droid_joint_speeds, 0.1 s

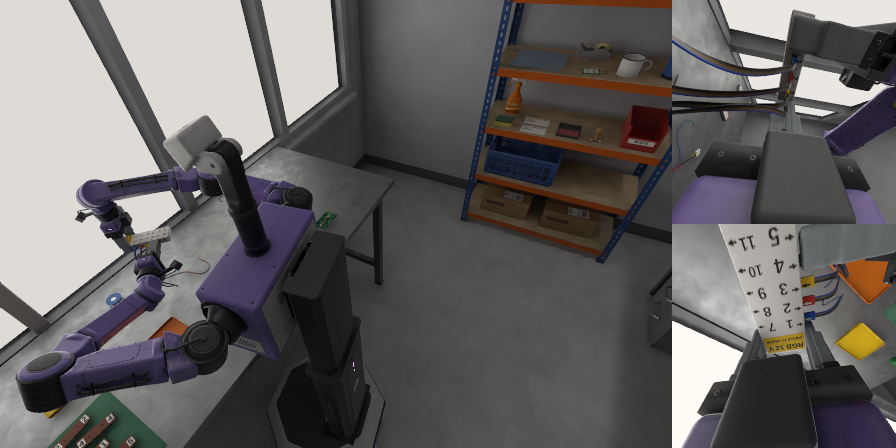R joints 103 4 91 49 -38 -125 -125, 603 -19 267, -1 0 -100, -57 82 0, 55. L joints 111 42 54 124 143 -39 -117, 506 -33 265, 57 -82 0, 0 0 100, 3. Torso joints 753. Base. Camera -405 478 1074, 31 -65 -69, -93 -34 -10

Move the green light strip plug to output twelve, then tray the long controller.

[0.00, 0.00, 0.00, 0.01, 0.00, 0.00, 0.01, 0.53, 0.05, 0.11, -0.06, 0.14, 0.06, -0.05, -0.07, 1.00, -0.001, 0.000, 0.000, 0.00]
